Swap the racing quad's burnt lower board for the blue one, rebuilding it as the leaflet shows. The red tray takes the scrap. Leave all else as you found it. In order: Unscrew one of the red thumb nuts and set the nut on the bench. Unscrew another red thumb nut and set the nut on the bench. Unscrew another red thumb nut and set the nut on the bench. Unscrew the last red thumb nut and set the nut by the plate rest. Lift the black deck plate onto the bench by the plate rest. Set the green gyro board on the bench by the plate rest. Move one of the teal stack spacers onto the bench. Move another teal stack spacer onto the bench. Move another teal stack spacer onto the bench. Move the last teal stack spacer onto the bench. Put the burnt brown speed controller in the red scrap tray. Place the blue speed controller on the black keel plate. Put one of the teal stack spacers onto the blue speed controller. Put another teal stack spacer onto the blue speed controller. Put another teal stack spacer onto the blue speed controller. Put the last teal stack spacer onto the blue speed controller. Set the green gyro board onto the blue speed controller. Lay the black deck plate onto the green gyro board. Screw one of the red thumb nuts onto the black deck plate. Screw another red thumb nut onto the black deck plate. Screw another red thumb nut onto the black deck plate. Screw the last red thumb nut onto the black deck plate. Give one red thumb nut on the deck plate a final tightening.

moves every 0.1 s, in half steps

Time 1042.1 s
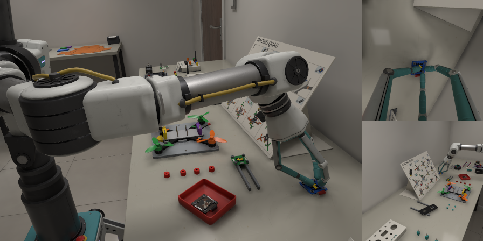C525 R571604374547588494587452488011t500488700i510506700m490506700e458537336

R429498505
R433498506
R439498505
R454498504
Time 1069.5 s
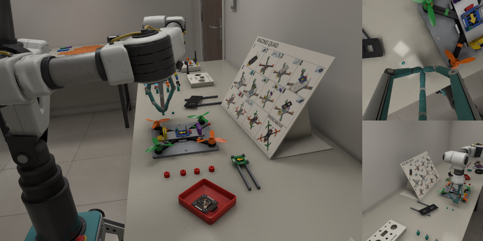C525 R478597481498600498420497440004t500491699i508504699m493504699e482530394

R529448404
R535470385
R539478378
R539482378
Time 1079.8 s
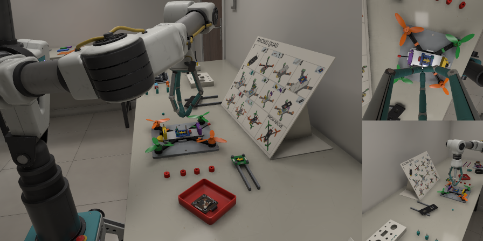C525 R499589443497600501402497517004t500492699i507504699m492505699e473528359

R509542459
R503534486
hold
hold
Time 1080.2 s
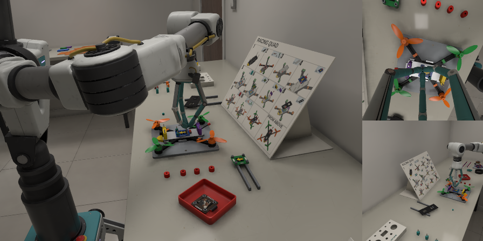C525 R500595438496600501402496517004t500492699i507504699m492505699e471531355

hold
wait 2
R498500502
R496502501
R496506501
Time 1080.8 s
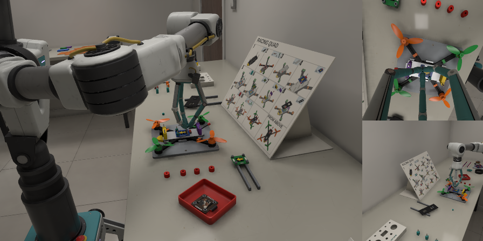C525 R500595438497600500402497517004t500492699i507504699m492505699e471531355

R496508501
R496510501
R498512502
R498512502
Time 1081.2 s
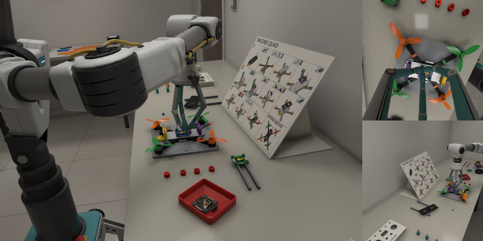C525 R500597438497600501402496517004t500492699i507504699m492505699e471532355

R498512502
R498512502
R498512502
R498512502
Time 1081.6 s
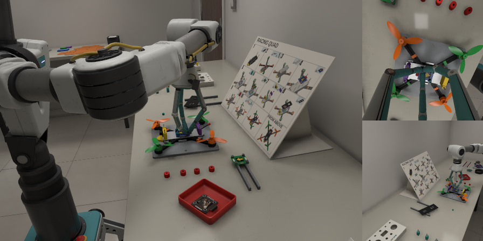C525 R500600438496600500402496517004t500492699i507504699m492505699e471533355

R498510502
R498508502
hold
R498498502
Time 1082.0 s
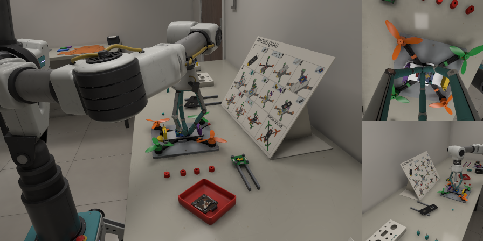C525 R500601438497600500402497517004t500492699i507504699m492504699e471534355

hold
hold
hold
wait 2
Rt500502500i496498499m504498499
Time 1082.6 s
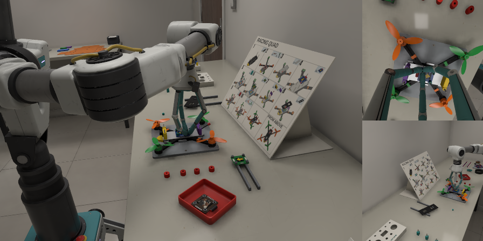C525 R500601438497600500402497517004t500492699i507504699m492505699e471534355

Rt500501500i500500501m500500501
Rt500499500i501501500m499500500
R500498502t500499500i502501500m499501500
Rt500498499m498501499
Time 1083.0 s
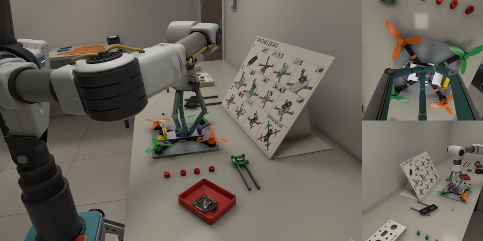C525 R500601438497600500402496517007t500490699i508505700m491505699e471534355

Rt500497500i503501500m497502500
Rt500497500i504502500m497502500
hold
Rt500499500
Ri500501500
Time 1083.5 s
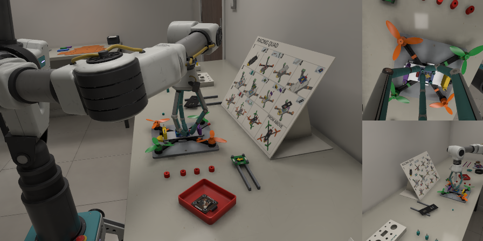C525 R500601438497600500402496517015t500487699i512507700m488507699e471534355

Ri499500500
hold
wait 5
R498472502500496498500
R495444505500492498500
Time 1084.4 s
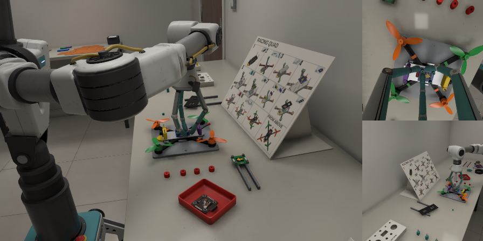C525 R500600438497600500401497517015t500487699i512507700m488507699e471533355

R486424528500486500500t500499500i501500500
R474428554498478500500
R463454586498472500500t500499500
R457480605498470500500
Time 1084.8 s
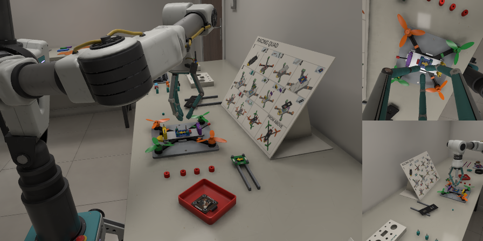C525 R497589445497600500400497505016t500486699i512507700m488507699e474528361

R450500616500470500500
R450508618500470500500
R447510620502470500500
R447510620502470500500e523498603
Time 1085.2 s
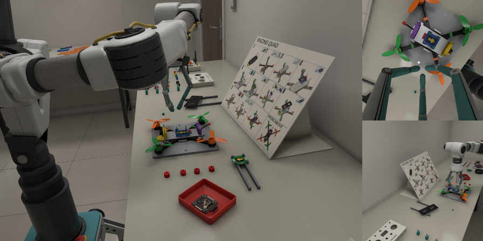C525 R489589465497600499401497487016t500486699i512507700m488507699e480528378

R447510620500470500500
R448512618500470500500
R451522612500470500500
R458536599502472500500
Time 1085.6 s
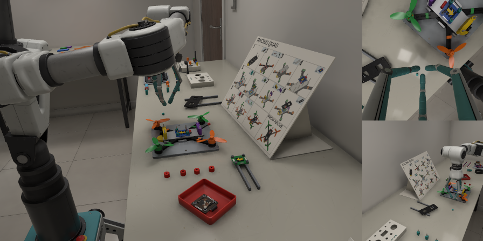C525 R480592485497600498405497470016t500486699i512507700m488507699e482527398

R469548569502478500500
R482552537502486500500
R493538513500492498500
R497520503
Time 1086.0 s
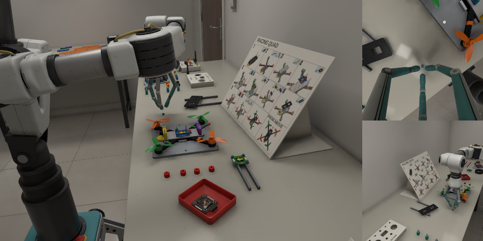C525 R476600494497600498408496460016t500486699i512507700m488507699e483532406

hold
R498500502500500500500
hold
hold
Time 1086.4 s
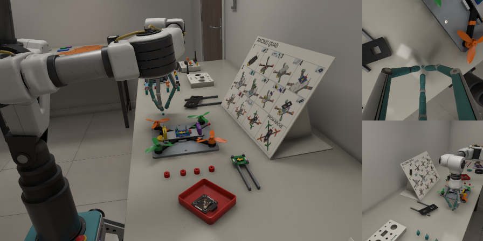C525 R477601494497600498409497459016t500486699i512507700m488507699e483532406

R498510500
R498524500502500500500
R498532500
R498530500
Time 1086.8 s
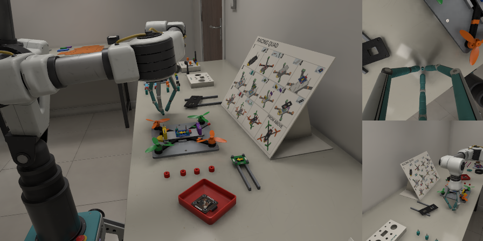C525 R477605493497600499409497459016t500486699i512507700m488507699e483534405

R498518502
hold
hold
Rt500502500i497499500m502499500
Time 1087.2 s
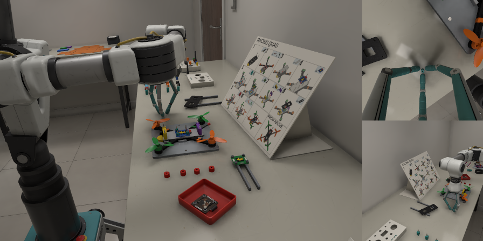C525 R477607493497600499409497459016t500486699i512507699m488507699e483535405

Rt500504500i496498500m504498500
Ri496498500
Rt500504500i496497500m504498500
Rt500504500i496498500m504497500
